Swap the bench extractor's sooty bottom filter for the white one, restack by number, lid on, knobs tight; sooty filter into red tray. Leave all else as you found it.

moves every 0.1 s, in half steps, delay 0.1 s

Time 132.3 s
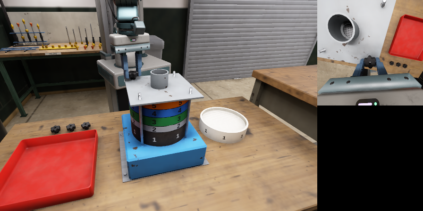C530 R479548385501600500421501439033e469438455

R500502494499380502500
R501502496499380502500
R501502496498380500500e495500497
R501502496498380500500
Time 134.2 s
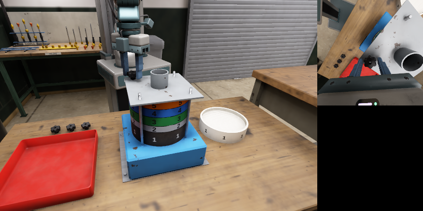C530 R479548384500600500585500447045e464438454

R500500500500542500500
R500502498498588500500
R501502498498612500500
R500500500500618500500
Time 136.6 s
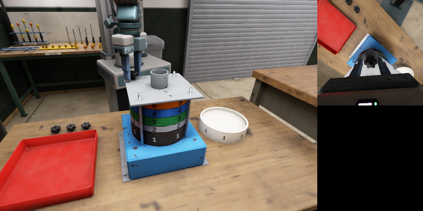C530 R479548384500600500559500581045e485441457

R500502500500574500500
R500500500500528500460
R498498500500506500460
R498500499500500500460
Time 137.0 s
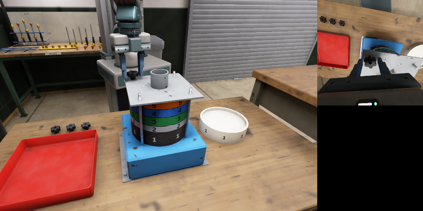C530 R479548384500600500588500548045e491443458

hold
R498500499498500500467
hold
R498500499498494500500
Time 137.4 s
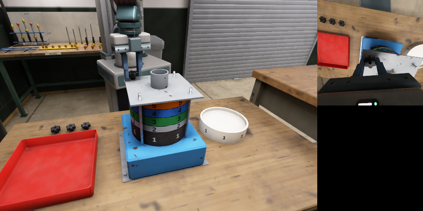C530 R479548384500600500588499548033e490443458

R498500499498456500500
R498500499500410500500
R498500499500386500500
R498500499500382500500
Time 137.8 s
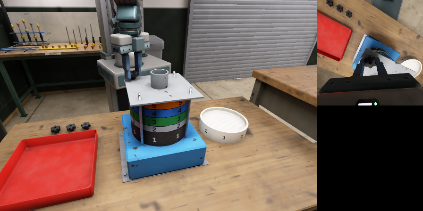C530 R479548384500600501568499573033e487442457

R497502497500382500500
R497502497500380500500
R497502497500380500500
R497502497500380500500
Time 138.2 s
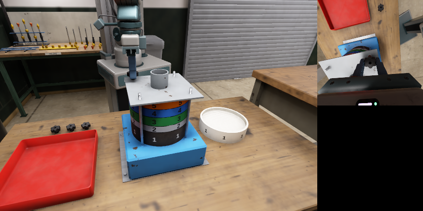C530 R479548385500600500477500597033e480440457

R497502495500382502500
R497502495500382502500
R497502495500380502500
R497502495500380502500
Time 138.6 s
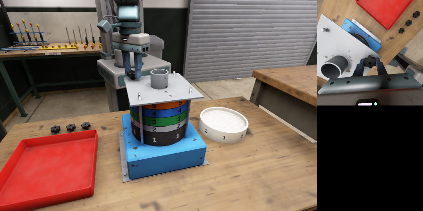C530 R479548385501600500411501546033e474439456

R499502494500380502500
R499502494500380502500
R499502494500380502500
R499502494500382502500e495502495
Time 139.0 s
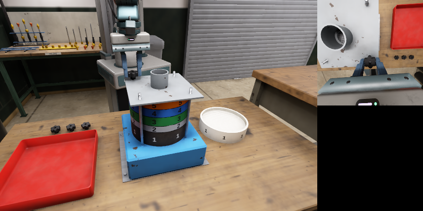C530 R479548385501600500408501461033e470438456

R500502494500382502500
R500502494500380502500
R500502494500380502500
R501502496499380502500
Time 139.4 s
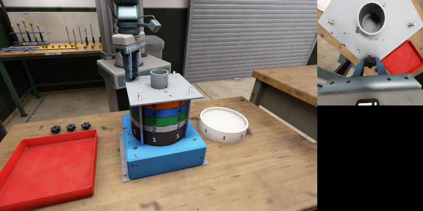C530 R478548385501600500471501404033e468438455

R501502496498380500500
R501502496500380500500
R501502496498380500500
R501502498498386500500
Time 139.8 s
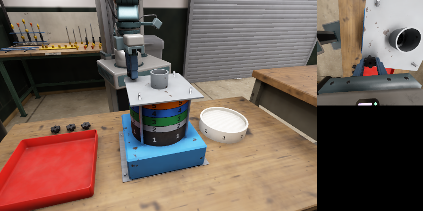C530 R478547384501600500555500416033e465438454

R501502498500424500500
hold
R501502498498494500500
hold
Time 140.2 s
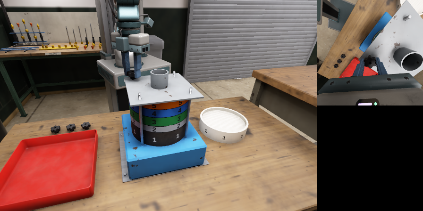C530 R479547384500600500585500447033e463438454

hold
R501502498500500500512
hold
R500502500
hold
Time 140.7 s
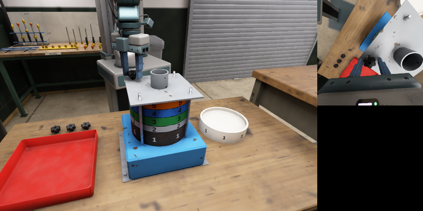C530 R479548384500600501585500448045e463438454

R500500500498522500500
R500500500498566500500
R500500500500602500500
R500500500500616500500
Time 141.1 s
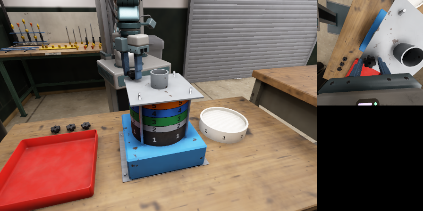C530 R479548384500600500578500437045e464438454

R500500500500618500500
R500500500500618500500
R500500500500618500500
R500500500500618500500
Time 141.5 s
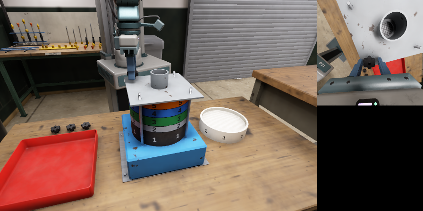C530 R479548384500600500505500400045e467438455

R500500500500618500500
R498500500500618500500
R500500500498618500500
R500500500498618500500e522502505
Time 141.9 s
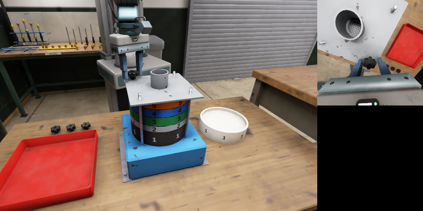C530 R479548384500600500426500432045e470438455

R500498500500616500500
R500498500500616500500
R500500500500618500500
R500500500498618500500
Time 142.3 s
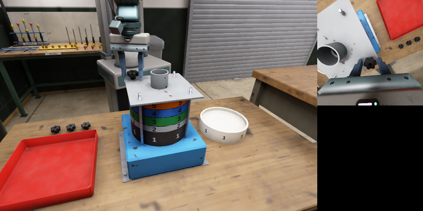C530 R479548384500600500403500523045e474439456

R500500500498618500500
R500500500498618499500
R500500500500618498500
R500500500500618500500
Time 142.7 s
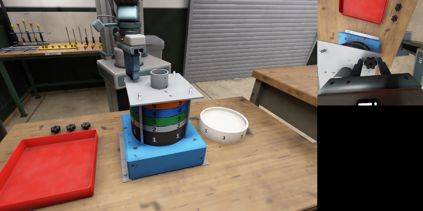C530 R479548384500600500456500590045e478440457

R500500498500618500500
R500500500498618500500e536508503
R498498500498616500500
R500500500498616500500
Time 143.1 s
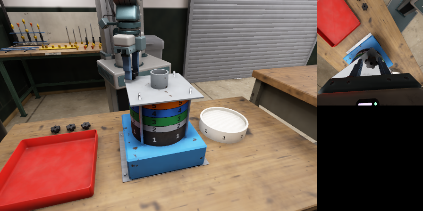C530 R478548384500600500541500591045e484441457

R500500500500596500500
R500500500500550500500
R500500500500514500460
R498500500500502500460
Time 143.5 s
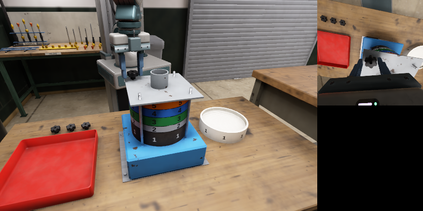C530 R479548384500600500588500548045e490443458

R500500500500500500460
R495500497498498500490
R495500497498478500490
R495500497500434500490
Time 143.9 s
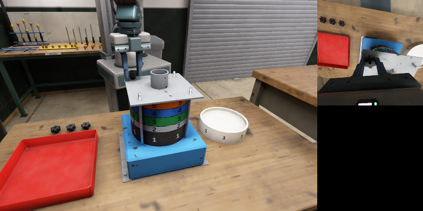C530 R479548384500600500588499548033e490443458

R495500497500400500500
R495500497500386500500
R495500497500384500500
R495500495500384502500
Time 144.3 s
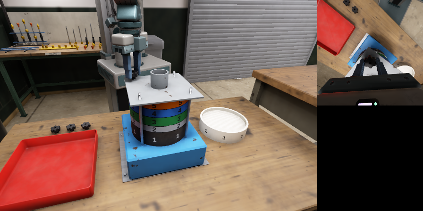C530 R479548384500600500544500590033e484441457

R495500495500386502500
R495500495500386502500
R494500493500384502500
R494500493500384502500
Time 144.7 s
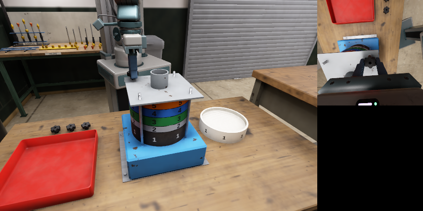C530 R479548385500600500473500596033e478439457

R494500493500384502500
R496500493500384502500
R496502491500384502500
R496502491500386502500
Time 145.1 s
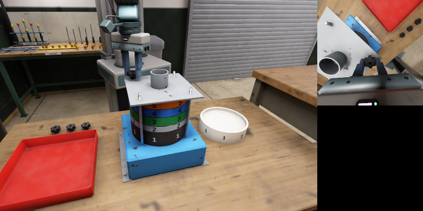C530 R479547385501600500406501534033e473438456

R496502491500386502500
R498502490500384502500
R498502490500384502500
R498502492499384502500
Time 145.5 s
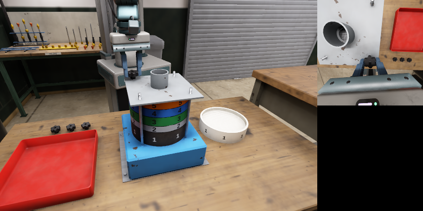C530 R479547385501600500407501463033e470438455

R498502492499384502500
R500502492500384500500e495502497
R500502492500384500500
R500502494500384500500
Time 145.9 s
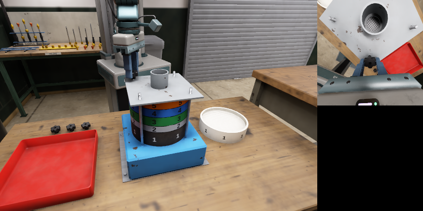C530 R478547385501600501466501406033e467438455

R500502494498386500500
R501502496498386500500
R499500496498406500500
R499496496500448500500
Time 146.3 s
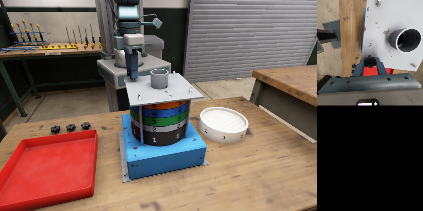C530 R478547384500600500556500417033e465438454

R499494496
hold
hold
hold
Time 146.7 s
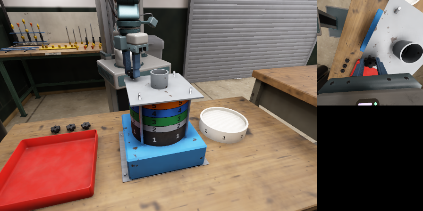C530 R478547384500600501573501431033e464438454

R500478498
R495460497498502500500
R472460497498520500500
R444476498500542500500
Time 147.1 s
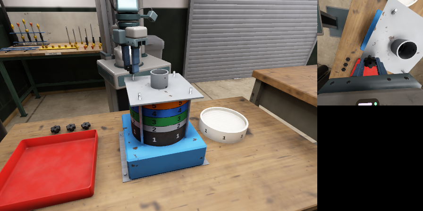C530 R477542384500600500571500430033e463437457

R408496496500564498500
R384514496500578500500
R374528499500584500500
R376536498500584502500
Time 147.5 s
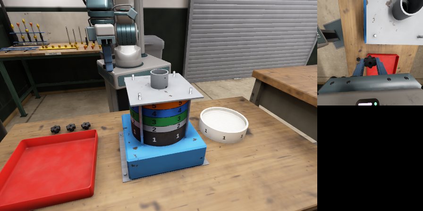C530 R457542383501600500529500404033e460437458

R376542500500586502500
R379548502499586502500
R381554503498584500500
R384556506500584500500
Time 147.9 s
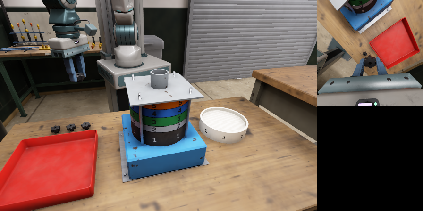C530 R431552383500600500465500406033e455439450

R386562506500584502500
R388568507500584502500
R395574508499586502500e465550428
R399578509498586500500e461556427
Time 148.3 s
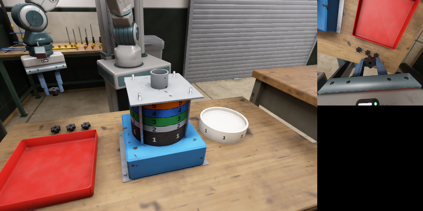C530 R406566384500600501416501445033e448447436

R405586509498584500500
R412594510500584502500
R424604509500584502500
R440610507499584502500
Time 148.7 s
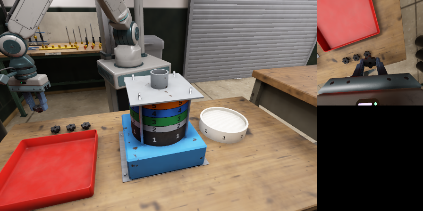C530 R386585386500600501400500506033e439461421

R456614507499582502500
R474606504498574500500
R490572502498544500500
R498534500498516500500
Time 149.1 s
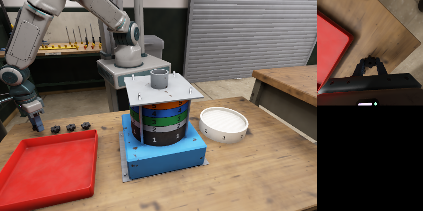C530 R378606387500600500417500555033e429480409

R502516500
R502514500
R500508500
hold
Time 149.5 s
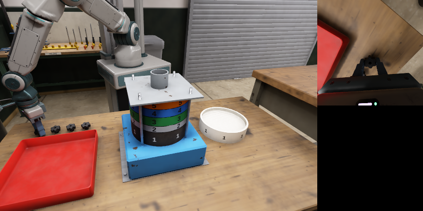C530 R378612387500600500421501561033e427483407

hold
R500500500500500500500
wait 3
R500500500500500500515
hold
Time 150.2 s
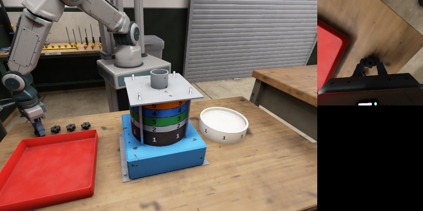C530 R378612387500600499421501561036e427483407

hold
hold
R500490500
R500468500502498501500
R506440499502490501500
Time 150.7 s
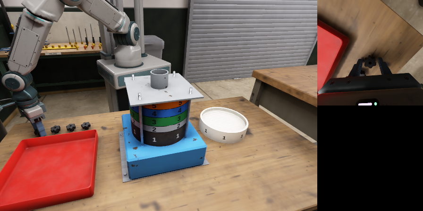C530 R378612387501600499421501561048e427483408

R522412497500468500500
R540398496500450498500
R560400493500444500500
R576410489500442500500
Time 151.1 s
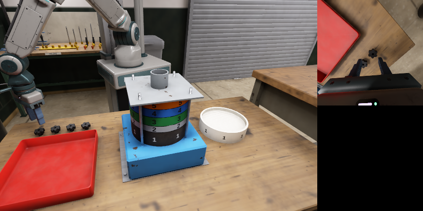C530 R382594386500600500410500543048e434470414

R588418488502442500500
R592424489502444500500
R596428486502444500500
R600434487502442500500
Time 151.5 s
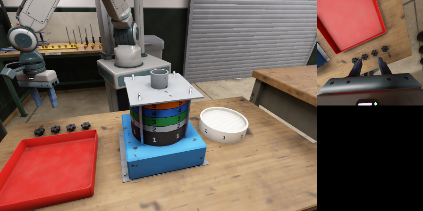C530 R400576384500600500400500502048e447455425

R602438487500442498500
R604440486500444498527
R604442486502444500500
R606446486502442500500
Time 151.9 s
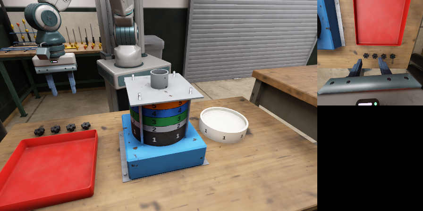C530 R422562382500600500408500460053e456445438

R608450485500442500500
R608452487500444500500
R610452487500444498500
R612454484501444498500
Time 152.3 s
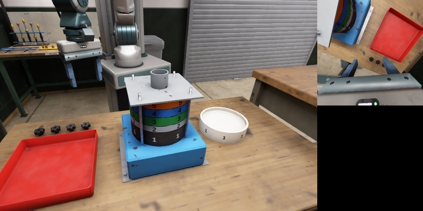C530 R445551379499600500434499425075e462440448

R612456484502444500500
R612462484500444500500
R614464486500442500500e528502505
R614466486500442500500e532504498
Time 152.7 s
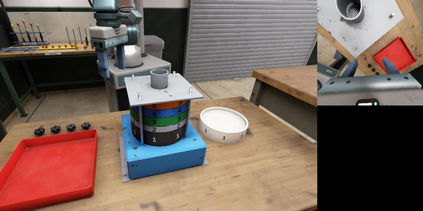C530 R469541376500600500470500405075e466439452

R616472485500444500500
R606482486500448498500
R584500489501458498500
R556510494502470500500
